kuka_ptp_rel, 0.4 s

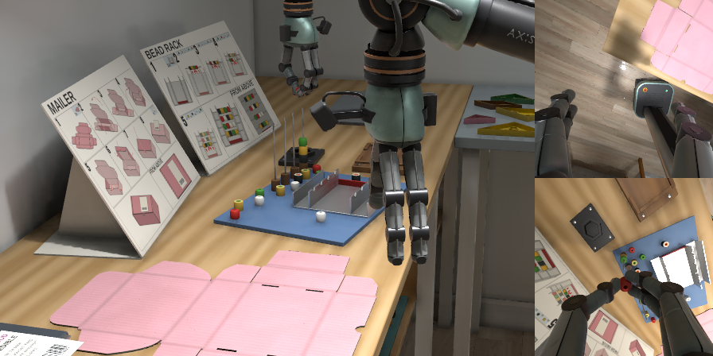R joints -6 57 82 58 -80 -134, 383 -568 192, -1 1 -100, -60 80 1, 4, tips 0 -11 145, 12 10 146, -12 12 146. L joints -1 36 115 38 -108 105, 396 362 262, 0 0 -100, 0 -100 0, 126, tips 0 75 145, 12 -74 147, -12 -74 147. Torso joints 931. Base. Camera 586 1206 599, -7 -95 -32, -100 8 -2

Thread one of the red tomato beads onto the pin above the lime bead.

R: PTP_REL {A1 -0.05, A2 -1.71, A3 -2.77, A4 -1.29, A5 2.16, A6 -2.24}
R: GRIP(0.0)
L: PTP_REL {A1 0.06, A2 -0.08, A3 -0.05, A4 -0.07, A5 -0.06, A6 -0.05}
